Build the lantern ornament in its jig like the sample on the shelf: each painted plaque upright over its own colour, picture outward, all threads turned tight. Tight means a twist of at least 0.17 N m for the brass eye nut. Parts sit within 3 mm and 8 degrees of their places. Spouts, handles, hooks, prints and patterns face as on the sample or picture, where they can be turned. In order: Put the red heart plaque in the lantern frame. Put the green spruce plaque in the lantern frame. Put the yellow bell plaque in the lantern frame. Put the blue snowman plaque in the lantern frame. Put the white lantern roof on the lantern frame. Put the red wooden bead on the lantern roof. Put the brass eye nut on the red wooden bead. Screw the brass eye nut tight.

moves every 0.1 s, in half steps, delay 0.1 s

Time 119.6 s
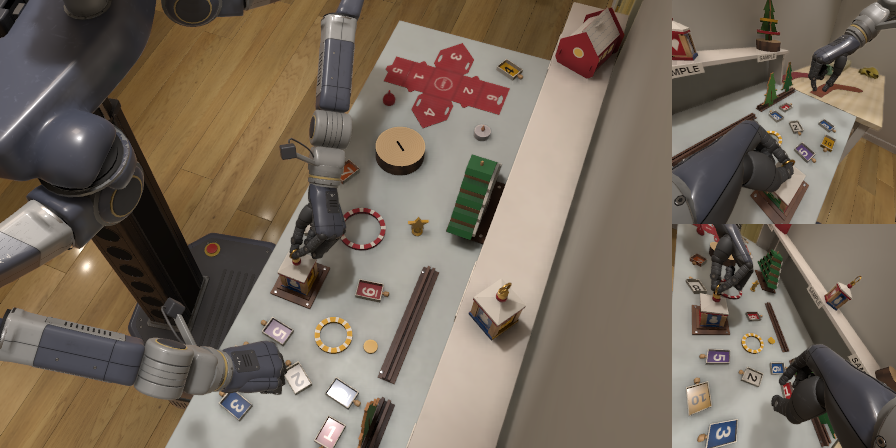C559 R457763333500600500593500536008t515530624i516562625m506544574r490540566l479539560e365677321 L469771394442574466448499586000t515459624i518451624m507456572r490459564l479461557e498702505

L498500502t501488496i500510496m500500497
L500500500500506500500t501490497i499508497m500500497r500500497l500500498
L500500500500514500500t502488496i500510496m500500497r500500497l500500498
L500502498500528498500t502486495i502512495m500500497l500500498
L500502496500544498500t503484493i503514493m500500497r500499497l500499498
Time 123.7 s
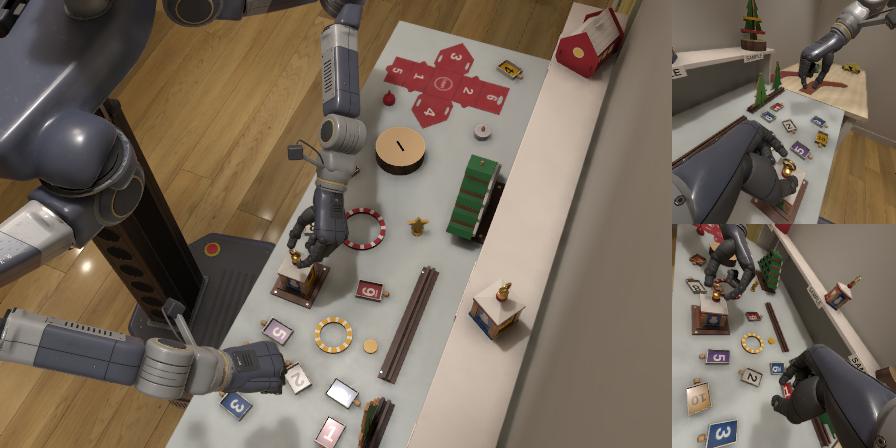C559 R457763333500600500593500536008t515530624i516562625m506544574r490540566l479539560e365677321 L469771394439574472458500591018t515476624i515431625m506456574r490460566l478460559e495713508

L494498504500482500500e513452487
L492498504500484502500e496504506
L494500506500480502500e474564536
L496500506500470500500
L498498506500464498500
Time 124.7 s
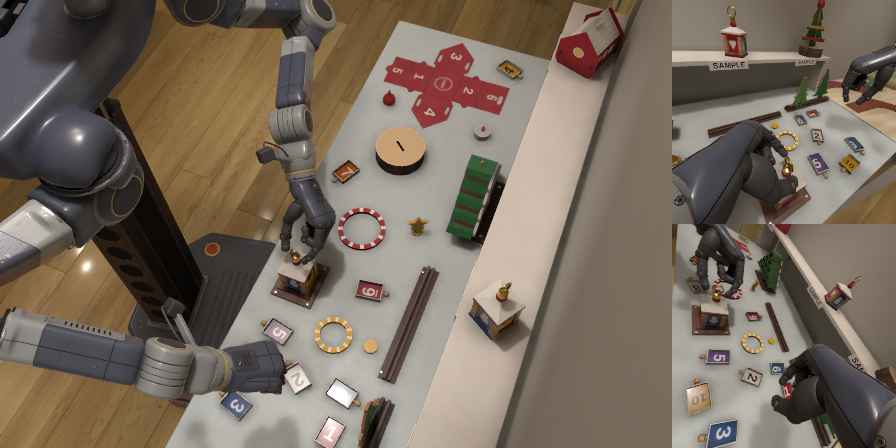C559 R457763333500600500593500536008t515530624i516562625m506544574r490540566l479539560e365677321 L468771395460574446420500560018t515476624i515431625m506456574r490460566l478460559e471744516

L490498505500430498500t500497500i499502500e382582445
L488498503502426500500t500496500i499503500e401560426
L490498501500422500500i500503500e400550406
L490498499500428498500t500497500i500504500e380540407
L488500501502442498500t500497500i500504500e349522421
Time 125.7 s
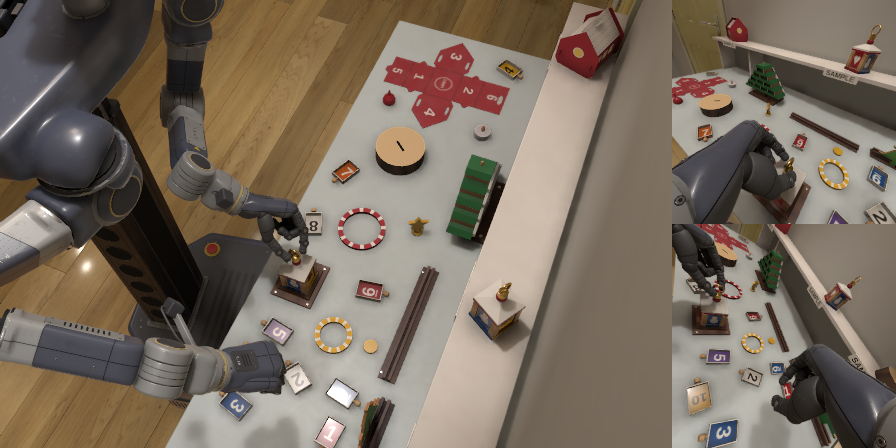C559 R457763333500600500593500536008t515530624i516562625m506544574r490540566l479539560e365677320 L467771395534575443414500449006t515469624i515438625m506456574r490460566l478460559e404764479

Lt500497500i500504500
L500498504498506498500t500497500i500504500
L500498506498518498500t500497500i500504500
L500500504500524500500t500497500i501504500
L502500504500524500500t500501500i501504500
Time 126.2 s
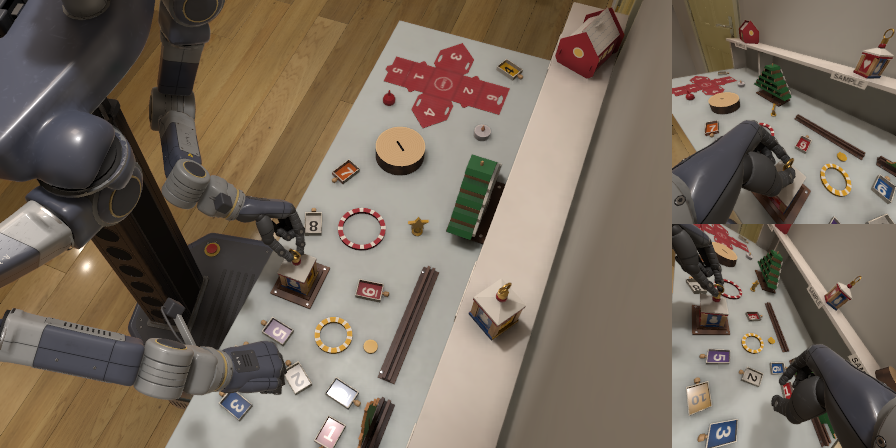C559 R457763333500600500593500536008t515530624i516562625m506544574r490540566l479539560e365677320 L467771395536574443416500446000t515465624i516444625m506456574r490460566l478460559e402763478

L502500502500524500500t500497499i501504499
L502502502500524500500t500490497i501510496m500500498r500500498l501500498e550512533
L502500502500524502500t501482494i502515493m500500497r500500497e540508530
L500496500500526502500t501484494m500500497l501500497e505500524
L502498502500530500500t500492497i501508496m500500497r500500497e461490522
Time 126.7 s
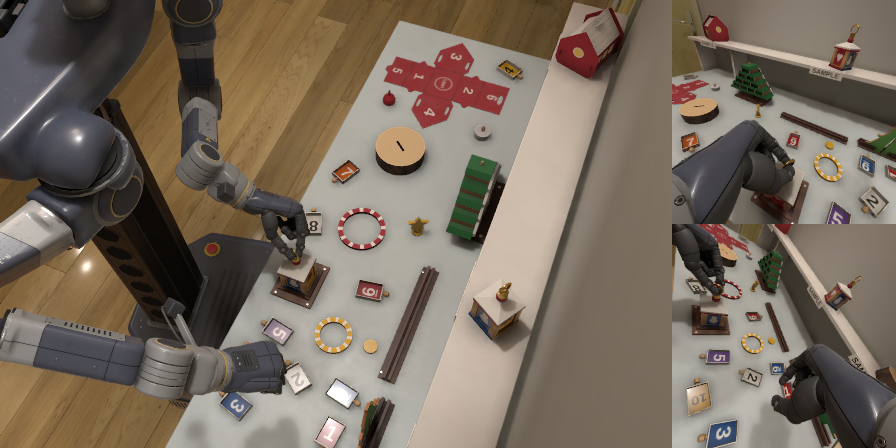C559 R457763333500600500593500536008t515530624i516562625m506544574r490540566l479539560e365677320 L468771395522574437406500467000t516461623i517448625m506456572r490460564l479460558e415767488

L502500504500538500500t500496499i501505498m500500497r500500497l500500498
L504500506500542500500m500500497r500500497l500500498
L506500506500542498500m500500497r500500497l500500498
L508502504500548498500t500495498m500500497r500500497l500499498
L508502502500556500500t500496498m500500497l500499498
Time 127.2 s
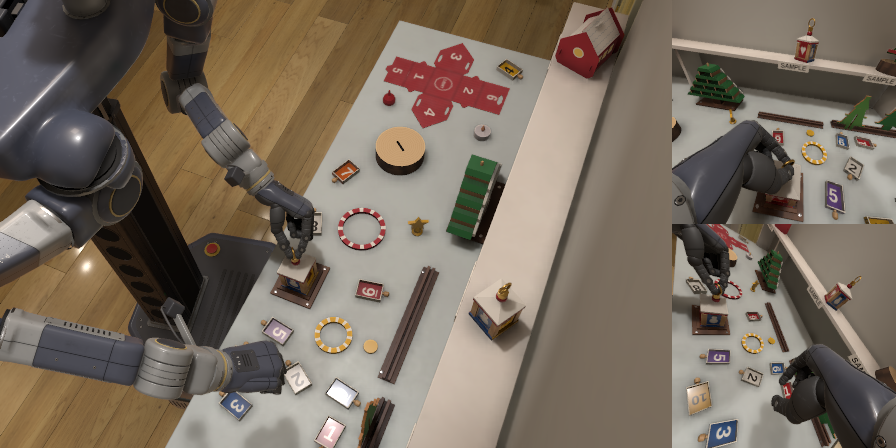C559 R457763333500600500593500536008t515530624i516562625m506544574r490540566l479539560e365677320 L468771395498575433400500502000t515461623i517447625m507456568r490460560l479460554e405764493

L508500500500562500500t500493498i501508497m500500497r500499498l500499498
L508500498500570500500t501491497i502510496l500499498
L506500496500576500500t501489496i502512495m500499498
L506500496500580500500t501487495i502513494r499499499
L506500494500586500500t501486495i502515494
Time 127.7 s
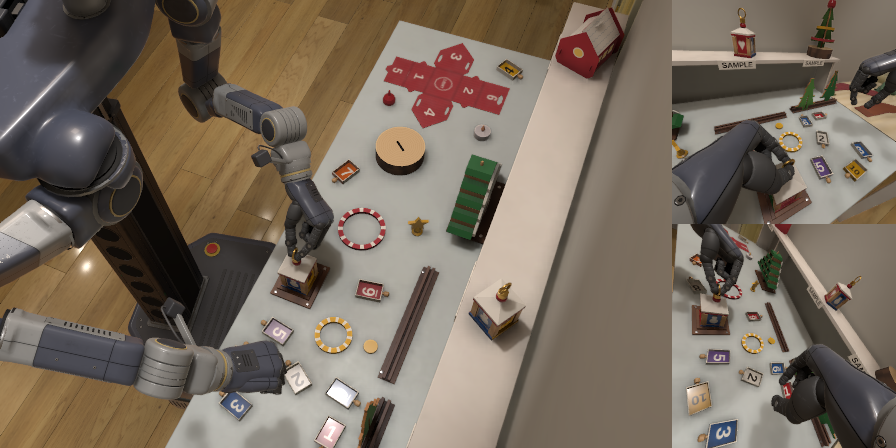C559 R457763333500600500593500536008t515530624i516562625m506544574r490540566l479539560e365677320 L469772394460575447420500559000t516461623i517448625m507456564r491459557l478459551e420767489

L504500492500590500500t501485494i503516493r499499499
L502500492500592500500r500499499
L500500492500592500500r500498499e648444459
L498500492500590500500e633428446
L498500492500584500500e604424428
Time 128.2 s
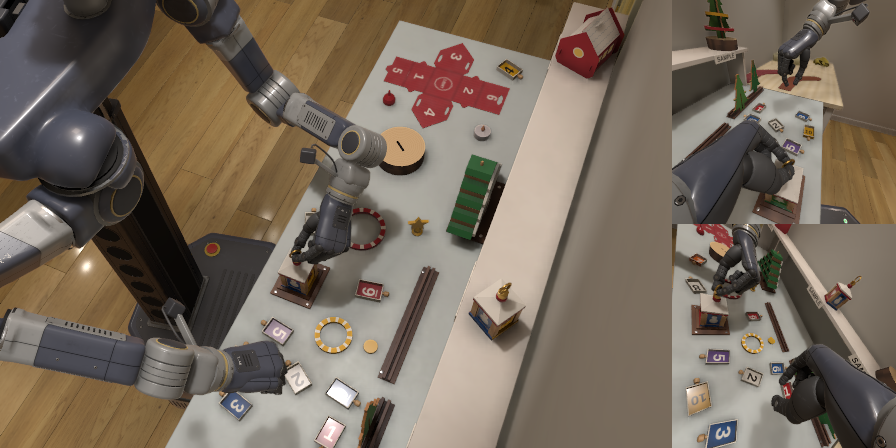C559 R457763333500600500593500536008t515530624i516562625m506544574r490540566l479539560e365677321 L469772393434575494491500600000t516461623i517448625m507455563r490458556l478459551e459760481

L494498494500578500500
L494498496500562500500
L496498498500540500500
L498498500500522500500t501490497i502510496m500500499
Lt500495499i501506498
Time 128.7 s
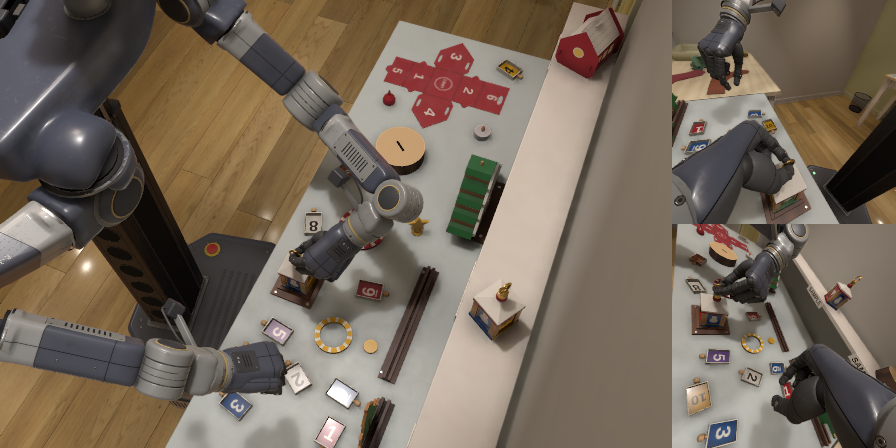C559 R457763333500600500593500536008t515530624i516562625m506544574r490540566l479539560e365677321 L468771393442574534550500586000t516461623i517448625m507455563r490457556l478459551e477743462

hold
Lt500495498
Lt500494498i500505498
L498500502t500496499i500503499m500500501r500500501
Lt500504500i499494501m500500502r500502503l500501501
Lt500512501i498484501m500501507r500503506l501502506
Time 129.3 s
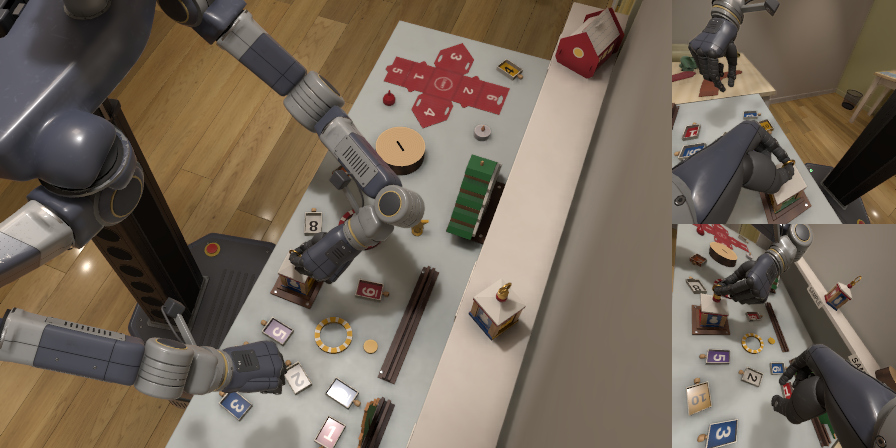C559 R457763333500600500593500536008t515530624i516562625m506544574r490540566l479539560e365677321 L468771393444574537556500583000t515461624i517450624m507455562r490457556l478458551e477741461

Lt500515501i498481501m500501510r500502505l500502505
hold
Lm499500505r500500502l500500502
Lr500500502
Lm500500501r500500502l501500502
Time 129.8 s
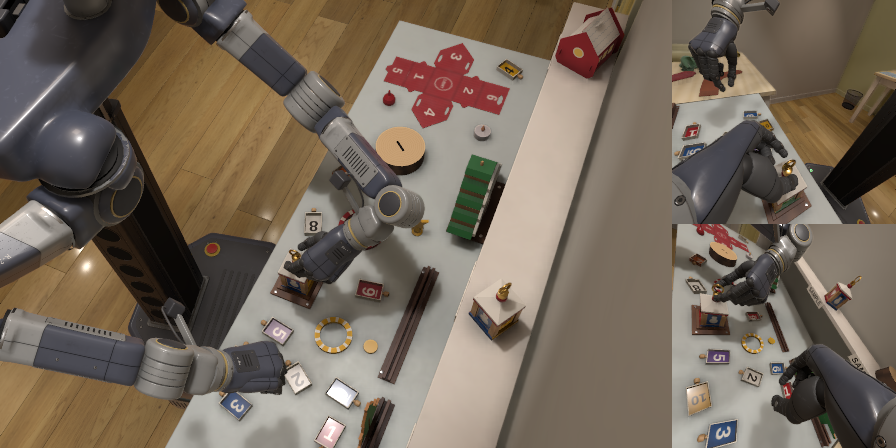C559 R457763333500600500593500536008t515530624i516562625m506544574r490540566l479539560e365677321 L469771393444574537555500583017t515475625i515431626m507456573r490460562l478461556e477742461

Lm500500501r500500502
Lr500500502l500500502
L498500504500494500500r500500502
L500500504500482500500l500500501
L502500508500462498500
L501500512500438498500
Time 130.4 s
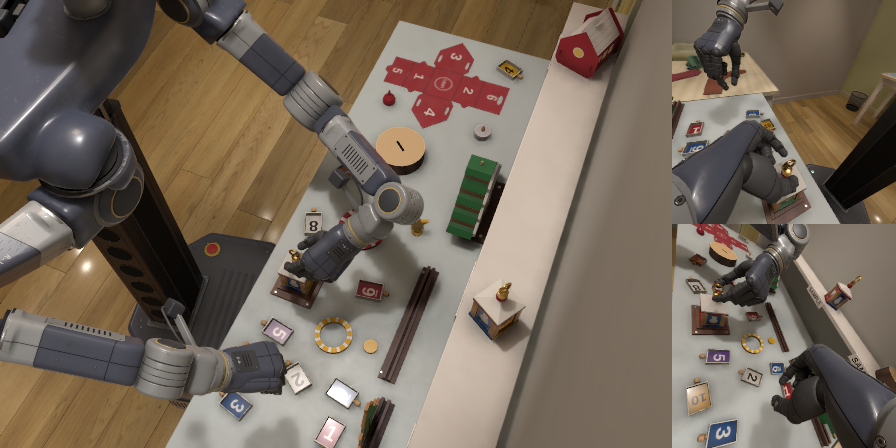C559 R457763333500600500593500536008t515530624i516562625m506544574r490540566l479539560e365677321 L469771393442574534550500586018t515476625i515430626m506456574r490460566l478461559e477744463

L501500514500418500500
L499498514498406500500
L497498514498400500500
L493498512500400500500
L491496511500402500500
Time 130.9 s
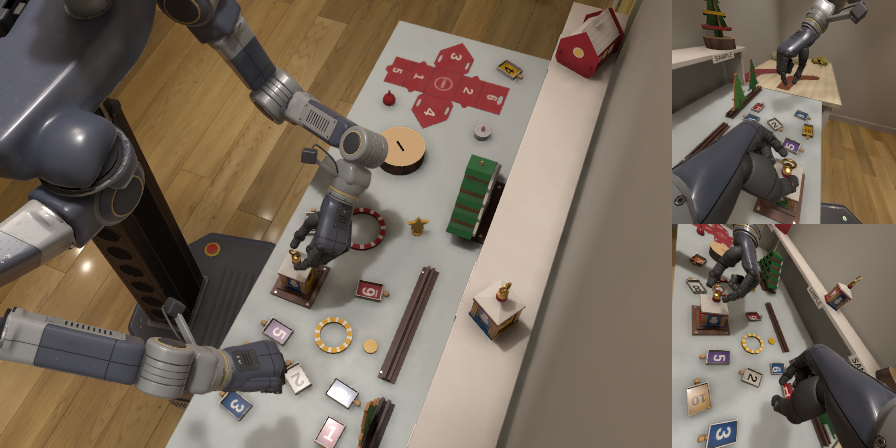C559 R457763333500600500593500536008t515530624i516562625m506544574r490540566l479539560e365677321 L469772394436575483475500597018t515476625i515430626m506456574r490460566l478461560e452763485

L491498511500406500500
L491500511502412500500
L489500509502424500500
L488500507500432498500e417484517
L488500505500436498500t500494500i500506500e436484510
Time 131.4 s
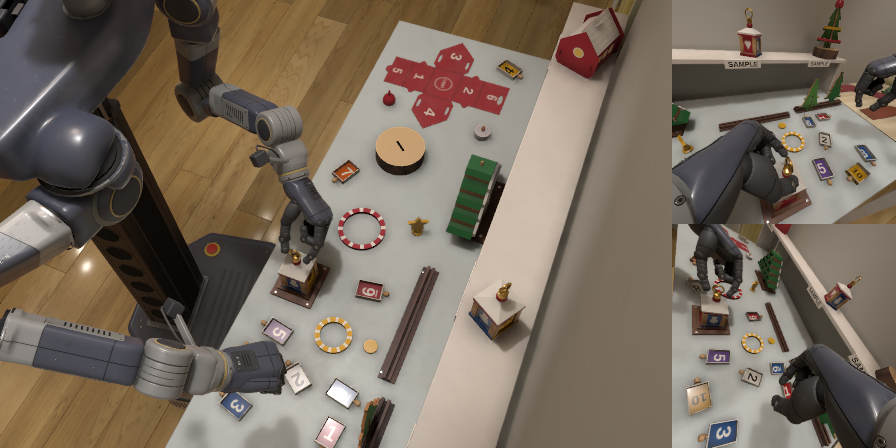C559 R457763333500600501593500536008t515530624i516562625m506544574r490540566l479539560e365677320 L469771395470575440410499543018t515476625i515430626m506456574r490460566l478461560e413766491

L488500503502436500500e460488500
L490500501502436500500t500494500i500506500e483494491
L492500500500438500500t499495500i500506500e525508486
L494498502500448498500t499495500i500506500e559518484
L496500504500458498500t500495500i501506500
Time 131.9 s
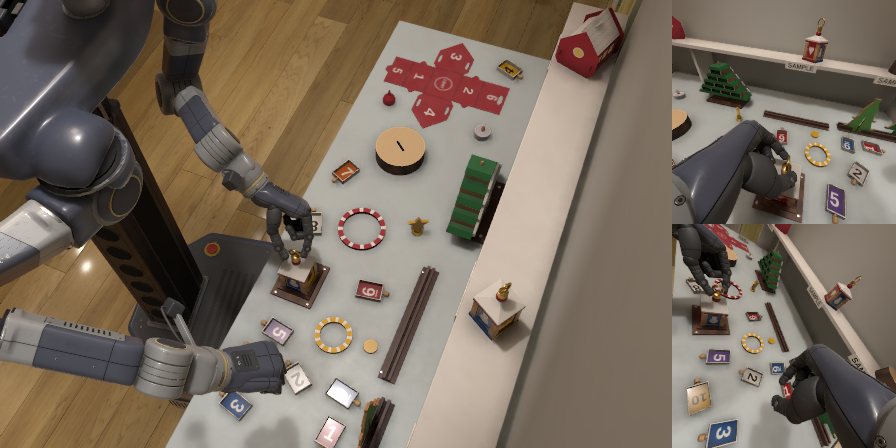C559 R457763333500600500593500536008t515530624i516562625m506544574r490540566l479539560e365677320 L467771395509575435401499485008t515469625i515436626m506456574r490460566l478461560e405764490

L496502504500462500500t500494500i500502500
L494500500500466500500t501495498i501506498
L492498498500468500500t501489496i502512496m500500497r500500497l501500498
L494498498500470500500t501486494i503516494
L496498498498476500500m500500497r500500497l501500497
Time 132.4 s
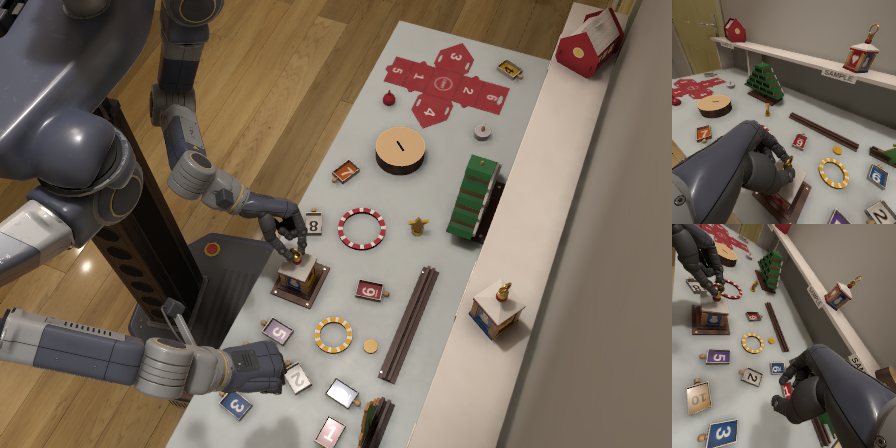C559 R457763333500600500593500536008t515530624i516562625m506544574r490540566l479539560e365677320 L467772395533575443413500450000t516463624i516444625m506456574r490460566l479461559e399762479

Lt501489496i502511495m500500497r500500497l501500497
L500500504500502500500m500500497r500500497
L500500506500514500500m500500497r500500497l500500498
L502500504500526500500t501489496i501510496m500500497r500500497l500500498
L504502504500536500500t501491497i501508497m500500497l500500498
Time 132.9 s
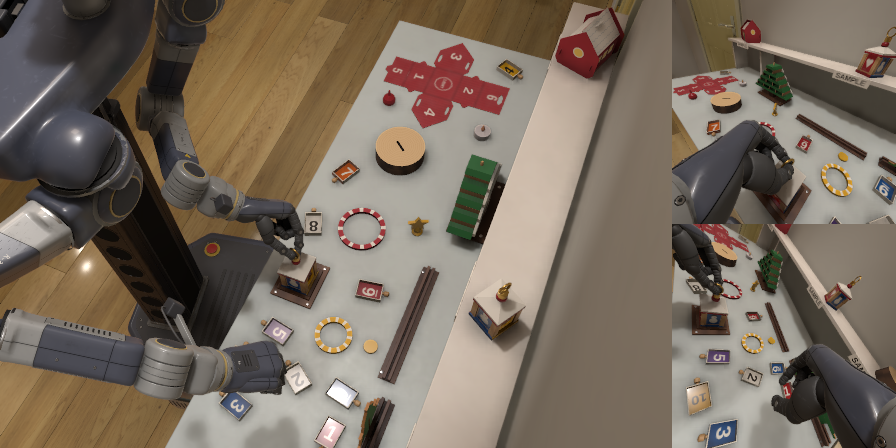C559 R457763333500600500593500536008t515530624i516562625m506544574r490540566l479539560e365677320 L467771395536575444417500445000t516460623i518449623m506456569r490460561l479461555e396761476

L504502506500542500500t499505502i498495503m500500506r500500504l500500504e570526560
L504502504500542500500i499498503r500500507l500500506e553516555
L504500502500544502500e506500538
L504500502500548500500t500498500i500501500
L504500502500548500500t501490497i502508496m500500499r500499499l500500499
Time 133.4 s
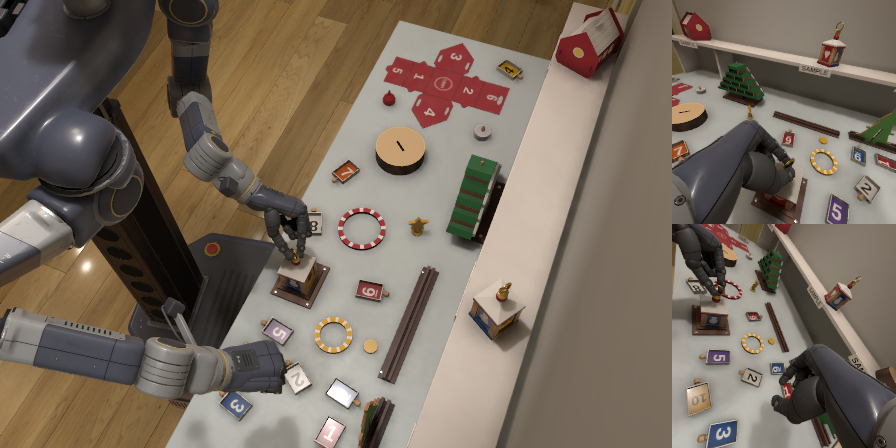C559 R457763333500600500593500536008t515530624i516562625m506544574r490540566l479539560e365677320 L468771395513575435402499480000t515464625i516446626m506456573r490460565l479461559e407765490

L504500502500548500500t502483494i503514493m500500497r500500497l500500497
L506500502500554500500t501482493i503516492l501500497
L508500502500562500500t500490497i501510496m500500497r500500497l501499497
L508500500500566500500t500495498i500506497m500500497r500500497
L506500496500572500500t500493498i500508497m500500497l500500498
